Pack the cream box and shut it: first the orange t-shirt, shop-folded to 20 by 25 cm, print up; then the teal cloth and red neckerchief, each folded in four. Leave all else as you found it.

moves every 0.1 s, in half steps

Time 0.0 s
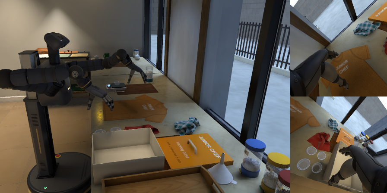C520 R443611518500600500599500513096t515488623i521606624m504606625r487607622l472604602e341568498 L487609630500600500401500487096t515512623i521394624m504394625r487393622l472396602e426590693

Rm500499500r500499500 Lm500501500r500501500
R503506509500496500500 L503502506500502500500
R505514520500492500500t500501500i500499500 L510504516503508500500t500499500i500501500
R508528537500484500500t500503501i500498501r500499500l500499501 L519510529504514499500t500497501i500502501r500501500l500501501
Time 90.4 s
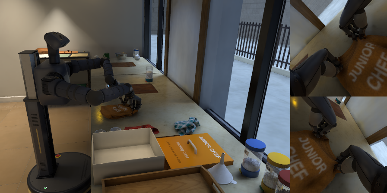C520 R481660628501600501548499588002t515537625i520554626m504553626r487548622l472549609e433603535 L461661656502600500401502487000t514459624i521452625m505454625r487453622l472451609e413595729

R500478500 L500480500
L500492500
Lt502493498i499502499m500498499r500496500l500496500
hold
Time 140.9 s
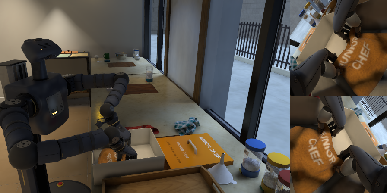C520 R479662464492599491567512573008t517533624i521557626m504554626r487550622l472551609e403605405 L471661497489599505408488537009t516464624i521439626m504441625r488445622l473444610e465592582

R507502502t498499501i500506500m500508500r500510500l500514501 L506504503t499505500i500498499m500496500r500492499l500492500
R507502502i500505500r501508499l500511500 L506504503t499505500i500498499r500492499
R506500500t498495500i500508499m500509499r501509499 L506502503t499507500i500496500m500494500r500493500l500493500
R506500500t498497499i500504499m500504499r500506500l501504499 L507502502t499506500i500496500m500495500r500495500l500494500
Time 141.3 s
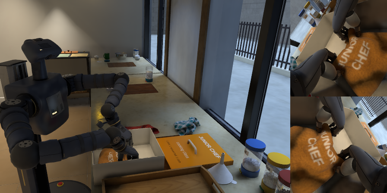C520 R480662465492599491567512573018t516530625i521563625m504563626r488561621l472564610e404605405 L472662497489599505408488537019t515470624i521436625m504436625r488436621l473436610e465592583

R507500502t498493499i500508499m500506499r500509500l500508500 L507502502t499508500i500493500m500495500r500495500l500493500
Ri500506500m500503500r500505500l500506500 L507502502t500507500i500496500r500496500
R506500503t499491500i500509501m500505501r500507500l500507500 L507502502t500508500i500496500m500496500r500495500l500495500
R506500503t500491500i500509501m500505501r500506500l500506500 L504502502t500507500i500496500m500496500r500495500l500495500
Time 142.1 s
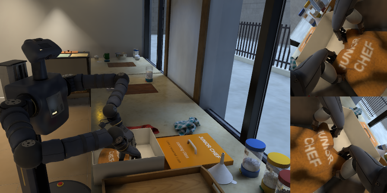C520 R482662465492599491567512574045t515518624i521580625m504575625r487576621l472577609e406605407 L475663498489599505408488537046t515486624i521425625m504425625r488424621l473422610e465593583

R507502502r500504500 L507500502i500496500m500496500
R507502502t500495501i500505500m500505500r500505500l500505500 L507500502t500502500i500495500m500495500r500495500l500495499
R506502500t500496500i500504500 L507502502499500501500t500503500i500496500m500496500r500496500
R504502502t500495500i500505500m500505500r500504500l500504500 L504502502t500504500i500496500m500496500r500496500l500496500
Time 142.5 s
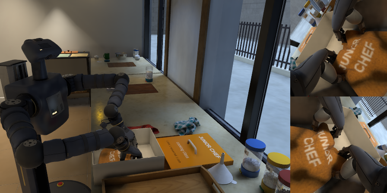C520 R484662465492599491567512574055t515513625i521585625m504580625r487581621l472583610e407606407 L476663498489599505408488537053t515487624i521420625m504419625r488419621l473417609e465593584

R504504502t500496500i500505500m500506500r500504500l500504500 L504502502t500506500i500496500m500496500r500496500l500496500
R507502502t500496500i500505500m500507500r500504500l500504500 L504502502
R507502502t500496500i500505500m501507500r500504500l501504500 L507502502t500505500i500496500m500496500r500496500
R507504502t500496500i500505500m501507500r500504500l501503499 L507504502t500502500m500496500r500497500l500497500
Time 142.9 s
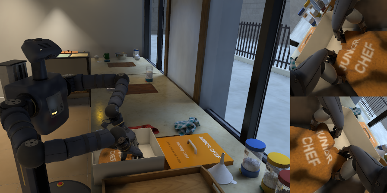C520 R485662466492599491567512574063t515509624i521589625m504586625r487585621l472588609e408606408 L477663498489599504408488537061t515492624i521416625m504416625r488415621l473413609e466593584

Rt500495500i499505500m501508500r500505500l500503499 L507502502t500503500i500495500m500495500r500495500
R504502502m500507500r500503500l500503499 L504502502i500496500m500496500
Rt500498500 L504504502i500496500m500496500l500498499
R503504500i500501500 Li500497500
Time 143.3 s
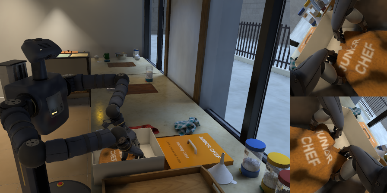C520 R486662466492599491567512574074t515504624i520593625m504592625r487590621l473591609e409606409 L478664499489599504408488537069t515495624i521411625m504412625r487410622l472410609e466594585

Ri500499500 L501506501m501497500
Rt500505500i500498500m499500500r500497500l500497501 L500506500
Rt500510500i500495500m500497500
Rt501515500i500492501m500495501
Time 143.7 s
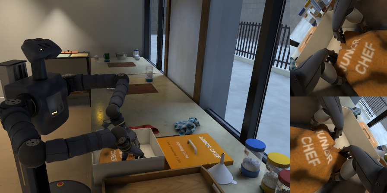C520 R486662466492599491567512574071t515506624i521592625m504592625r487589621l473590609e409606409 L478664499489599504408488537070t515496624i521410625m504410625r487410622l472409608e466594585

Rt500511500r500497500l500498500 Lm500498501
Rt500505499i500494500m500495500r500495500l500496500
Rt500501500i500496500m500496500r500494500l500495500
Rt500499500m500496500r500495500l500495500
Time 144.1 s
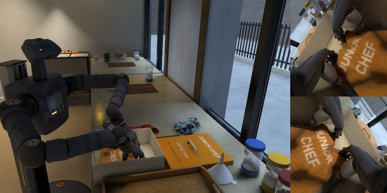C520 R486662466492599491567512574053t515518624i521585626m504586625r487583621l473585609e409606409 L478664499489599504408489537070t515496624i521410625m504410625r487410622l472409608e466594585

Ri500497500m500497500r500496500l500496500
Rt500499500r500497500l500497500 Li499498500
Rm500498500 Lm499498500
Rm500498500r500498500l500498500
Rt500499500 Li500499500
Lm500498501
R500500500r500499500 L500502500i501500500
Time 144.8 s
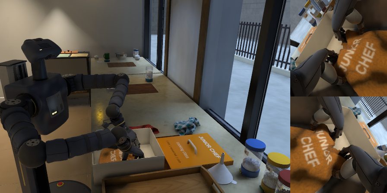C520 R486662466492599491567512574052t515516624i520583626m504583625r487578621l473579609e409606409 L478664499489599504408489537071t515496624i520409625m504410625r487410622l472409608e466594585

R500494500 L500494500
R501484499 L500484500
R501470499 L500468500501502501500i500501500
R500460500 L500458500m500501499
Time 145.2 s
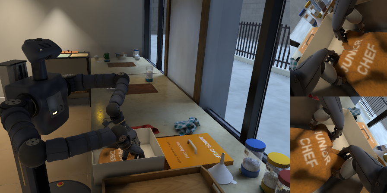C520 R486659466492599491567512573051t515516624i520582626m504582625r487577621l473579609e409605409 L479660499489599505408488537072t515496624i521410625m504409626r487410622l472409608e465592585

R499456501t500492500i501503500m500503500r500509500l500509500 L500450500
R500454500t500488500i501508500m500508500r500513500l500510500 L500450500
R502452496 L500448503m500501500
R502452493l501503499 L498450507500500497500e494468508
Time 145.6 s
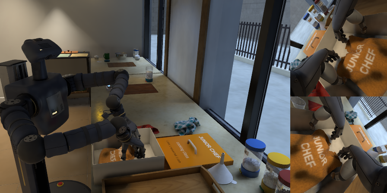C520 R486650465492599491567512573067t515506624i521589626m504588625r487588622l472589609e409601408 L479650499488599505408487537071t515496624i521410625m504410625r487410622l472409608e465587586

R503452489503500500500l500503499 L498450513e493464515
R506452483504500499500 L500452520500500497500
R510454476503500497500 L499454525500500497500
R512454475e496478498 L498456530499500499500
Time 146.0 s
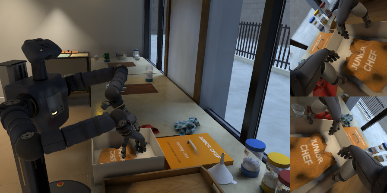C520 R487639462493600493567510574071t515504624i521590626m504590625r487590621l473591608e408598408 L478639503491599505408490538070t515496624i521410625m504411625r487410622l472409608e463580591

R512458472501500499500e494482497 L499458531497500497500
R511464473503500497500e499488499 L498466530
R508474479e500488500 L498474521500500497500
R506482486 L498484516
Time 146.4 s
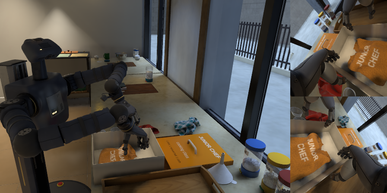C520 R490632457495600494567508574071t515504624i521590626m504590625r487590621l472592608e407595407 L478632508493600503408492537070t515496624i521410625m504411625r487410622l472409608e461577598

R504490493
L500496503
hold
hold
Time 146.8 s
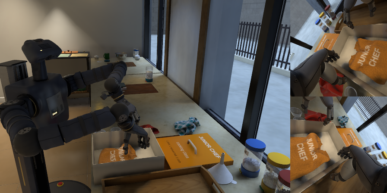C520 R490631456495600494567508574071t515504624i521590626m504590625r487590621l472592608e408594408 L478631509493600503408492538070t515496624i521410625m504411625r487410622l472409608e461577599

R500500494t500498500i500501500m500502500r500502500l500501499 L497500491501496501500t500502500i500499500m500498500r500498500l500498500
R502500490t500496500i500504500m500504500r500504500l500503499 L493502481500492503500t500504500i500497500m500496500r500496500l500497499
R502500484t500495500i500505500m500505500r500505500l500504498 L491502470500486503500t500504500i500496500m500496500r500496500l500497499
R505500482 L490506463501482504500m500497500l500498499
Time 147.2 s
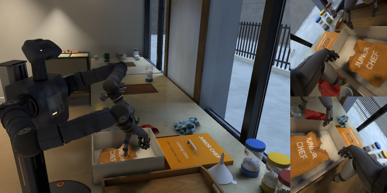C520 R491631453495600494567508574079t515500624i521594626m504594625r487594622l473593608e407594407 L477631505491600503405490530077t515499624i521407625m504407625r487406622l472406607e462576594

R505500479t500494500i500505500m500506500r500506500l499506497 L488508459500478506500t500505500i500495500m500495500r500495500l500496498
R503500480t500496500m500504500r500504500 L490512460500476506500t500504500i500497500m500497500r500497500l500497499
R503500483t500493499i500507499m500507500r500508500l500507497 L491516464501476507500t500507500i500494500m500494500r500493500l500495498
R503500486t500497500i499503500m500503500r500504500l499507497 L492520469501476507500t500503500i500497500m500497500r500497500l500498499e500500448
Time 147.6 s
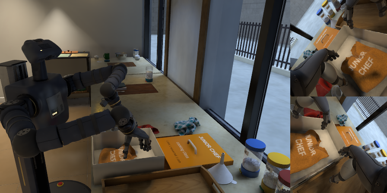C520 R492631449495600495567508574092t515494624i522600625m504600625r487601622l473597606e407595407 L474634497485599502402485513089t515505624i521401626m504402625r487401622l472401605e463577582

R503500492t500493499i500507499m500507500r500507500l499509495 L495524474501476507500t501506500i500494500m500493500r500493500l500496498
R502500496l499506497 L499526479501476504500t501503500m500496500r500497500
L502540484501476504500t500504499i500496499m500495500r500495500l500496498
Ri500501500 L502552487498478504500t500502499i500497499m500497500r500497500
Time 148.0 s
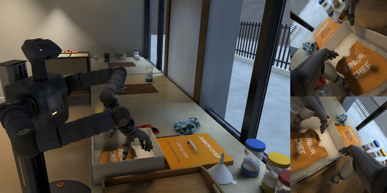C520 R492631448494600494567508574096t515488623i521606624m504606625r487606622l472604603e407595407 L474641492481598500402481495096t515510624i521396625m504396625r487395622l472397603e463579573

R500498500m500501500 L502564490498478504500t500503499m500497500r500497500l500498499
L503566494500478503500
L503562497500486503500
L501552499e502522490
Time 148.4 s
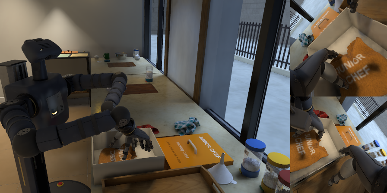C520 R492631448495600494567508574096t515488623i521605625m504606625r487607622l472604602e407594407 L474655491479598497404479484096t515512623i521394624m504394625r487393622l472396602e464587568

L499540501
L499526501
L499514501
hold
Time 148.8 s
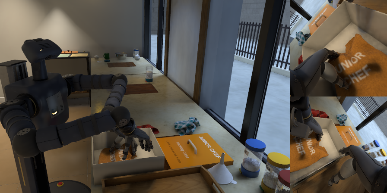C520 R492631448495600494567508574096t515488623i521605625m504606625r487607622l472604602e407595407 L474660491479598497404479484096t515512623i521394624m504394625r487393622l472396602e464590568

L500500500
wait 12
L500502500
hold
L500502500
L500502500
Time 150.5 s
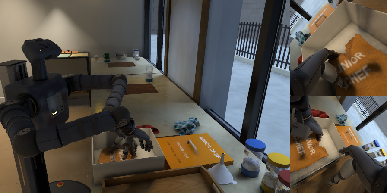C520 R492631448495600494567508574096t515488623i521605625m504606625r487607622l472604602e407595407 L474660491479598497404479484096t515512623i521394624m504394625r487393622l472396602e464590568

hold
L500502500
hold
L497502500
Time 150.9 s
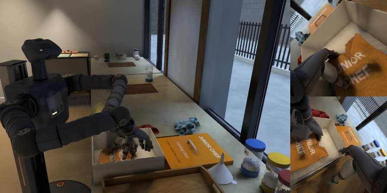C520 R492631448495600494567508574096t515488623i521605625m504606625r487607622l472604602e407595407 L474661491479598497404479484096t515512623i521394624m504394625r487393622l472396602e464590568

hold
L501502501
L507502504
L510502507500498500500
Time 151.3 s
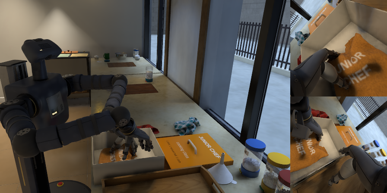C520 R492631448495600494567508574096t515488623i521605625m504606625r487607622l472604602e407595407 L474661491479598497404479484096t515513623i521394624m504394625r487393622l472396602e464591568

L512502510
L517504512
L517504512
L517506512
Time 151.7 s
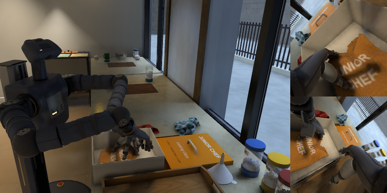C520 R492631448495600494567508574096t515488623i521605625m504606625r487607622l472604602e407595407 L478662493479598496404479483096t515513623i521394624m504394625r487393622l472396602e464591570

L517508512
L515508513
L517508515m500496499
L517506515
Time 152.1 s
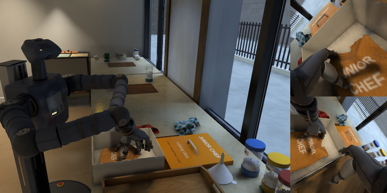C520 R492630448495600494567508574096t515488623i521605625m504606625r487607622l472604602e407594407 L481662496480598496404480483096t515513623i521394624m504397625r487393622l472396602e465591572

L518506513m499494499
L517506512m499494500
L515506513m499494500
L515506513m499494500
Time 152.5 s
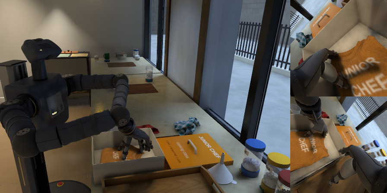C520 R492630448495600494567508574096t515488623i521605625m504606625r487607622l472604602e407595407 L484662498480598496404480483096t515513623i521394624m504395625r487393622l472396602e465592575

L512508510m499494500
L507508507
L504508504
hold
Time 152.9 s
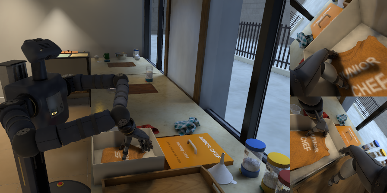C520 R492630448495600494567508574096t515488623i521605625m504606625r487607622l472604602e407595407 L486662499480598496403480483096t515513623i521394624m504394625r487393622l472396602e465592576

hold
L500508503m499494499
hold
hold
hold
hold
hold
hold
hold
hold
Lm499496500
hold
hold
hold
hold
Lm500497500
hold
hold
hold
hold
hold
hold
hold
hold
hold
hold
Lm499498500
hold
hold
hold
hold
hold
hold
hold
hold
hold
hold
Lm500499500
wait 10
Lm499500500
hold
Lm499500501
hold
hold
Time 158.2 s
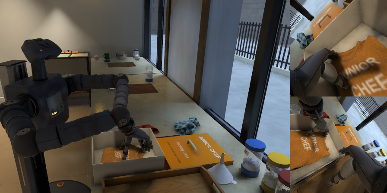C520 R492630448495600494567508574096t515488623i521605625m504606625r487607622l472604602e407595407 L486662499481598497403480483096t515513623i521394624m504394625r487393622l472396602e465592576

hold
hold
hold
hold
hold
hold
hold
hold
Lm500499500
Lm501500500
hold
hold
hold
Lm500500501
hold
hold
Lm499500500
hold
hold
hold
hold
hold
Lm500500501
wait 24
Lm500499500
hold
hold
hold
hold
hold
hold
hold
hold
hold
L499496501
L499484501m500500501
L500466500499502501500
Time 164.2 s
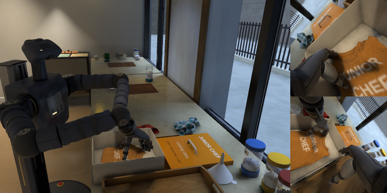C520 R492631448494600494567508574096t515488623i521605625m504606625r487607622l472604602e407595407 L486660500480598497404479483096t515513623i521394624m504393626r487393622l472396602e465591576

L499450499500504500500
L497436500501508499500m500500499
L496430498500514497500e494458511
L494426497500518497500e493456513
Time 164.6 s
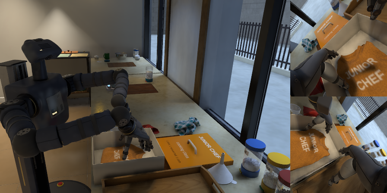C520 R492631448495600494567508574096t515488623i521605625m504606625r487607622l472604602e407594407 L486646499481598498402481491096t515513623i521394624m504394625r487393622l472396602e464584578

L493430498500520497500e493460513
L492440500500518497500
R499500501500502500500 L490452501502518496500
R498502510497506503500 L484464518500520494500
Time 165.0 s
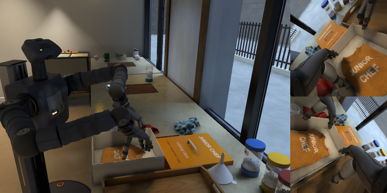C520 R492631449494600494568508573096t515488623i521605625m504606625r487607622l472604602e407594407 L484634500484599501401484504096t515513623i521394624m504393625r487393622l472396602e463577581

R497502520494512506500 L478472538499522496500
R492504535493514507500 L473480564499520496500
R489506546493516507500 L470484578499520496500
R486508549493516507500 L471486574497522494500
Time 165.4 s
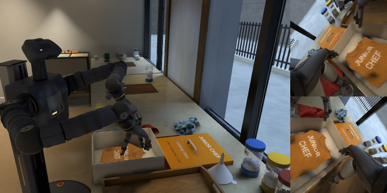C520 R490632455489599491574514566096t515488623i521605625m504606625r487607622l472604602e409593408 L479630511488599502402487518096t515513623i521394624m504393625r487393622l472396602e461575596

R486510546494516506500 L477490560500520494500e483498575
R486518544496518507500 L486494535500514497500e486496544
R489528541496520507500 L495498513501508499500
R489544538496522507500
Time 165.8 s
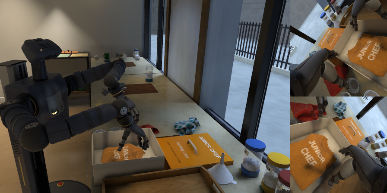C520 R487636465482598488582521553096t515488623i521605625m504606625r487607622l472604602e411591411 L476629520491600503405491529096t515513623i521394624m504393625r487393622l472396602e458575607

R489558535496522507500
R492566524497520506500e511512509
R495564513498516504500
R498558504
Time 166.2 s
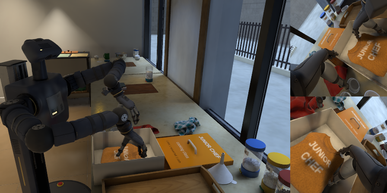C520 R485648470477597489587526542096t515488623i521605625m504606625r487607622l472604602e414594413 L476629520491600503405490529096t515513623i521394624m504393625r487393622l472396602e459575607

R499552501
R500542500
R499530499
R499516499
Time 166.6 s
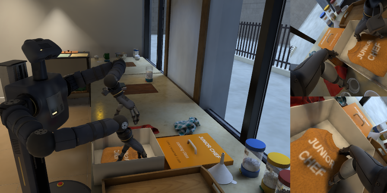C520 R485658470476597489587526541096t515488623i521605625m504606625r487607622l472604602e414599413 L476629520491600503405490529096t515513623i521394624m504393625r487393622l472396602e459575607

hold
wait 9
R500502500
hold
R500504500
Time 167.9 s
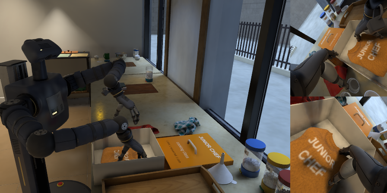C520 R485658470477597489587526541096t515488623i521605625m504606625r487607622l472604602e414599413 L476629520491600503405490529096t515513623i521394624m504393625r487393622l472396602e459575607

hold
hold
hold
R499502501
hold
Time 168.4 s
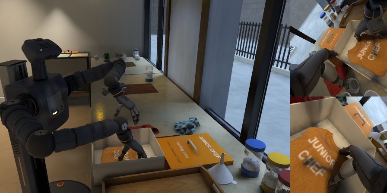C520 R485659470477597489587526541096t515488623i521605625m504606625r487607622l472604602e414599413 L476629520491600503405490529096t515513623i521394624m504393625r487393622l472396602e459575607

R500502500
R500502500
hold
R503502500
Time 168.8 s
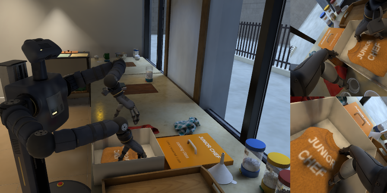C520 R485659470477597489587526541096t515488623i521605625m504606625r487607622l472604602e414600413 L476629520491600503405490529096t515513623i521394624m504393625r487393622l472396602e459575607

R506502500
R510502502
R514502500
R516502499
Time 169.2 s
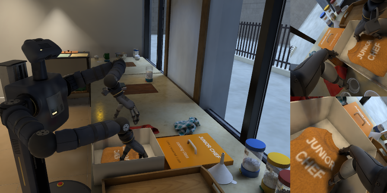C520 R487660470477597489587526541096t515488623i521605625m504606625r487607622l472604602e416600414 L476629520491600503405490529096t515513623i521394624m504393625r487393622l472396602e459575607

R516502499
R517502500
R516502502
R516504502
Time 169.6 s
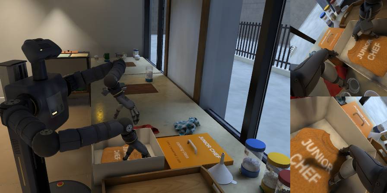C520 R491660470476597489587526541096t515488623i521605625m504606625r487607622l472604602e418601416 L476629520491600503405490529096t515513623i521394624m504393625r487393622l472396602e459575607

R516504499
R516506499
R516504499
R514504500
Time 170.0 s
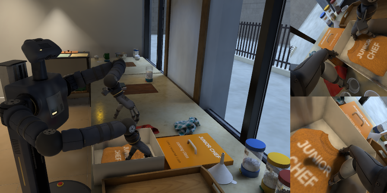C520 R494661470477597489587525541096t515488623i521605625m505605625r487607622l472604602e419601418 L476629520491600503405491529096t515513623i521394624m504393625r487393622l472396602e459575607

R511504500m499502500 L500500500
R507504502m499503500
R503504500m499504500
Rm499505500
hold
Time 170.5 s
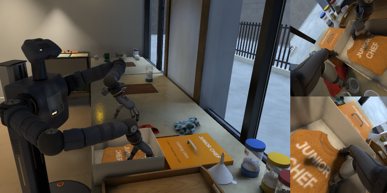C520 R496661470477597489588525541096t515488623i521605625m504604626r487607622l472604602e420602419 L476629520491600503405491529096t515513623i521394624m504393625r487393622l472396602e459575607

Rm499505500
hold
Rm500506499
hold
hold
Rm500505499
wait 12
Rm501503500
hold
hold
R500492500
R500484500m500503500
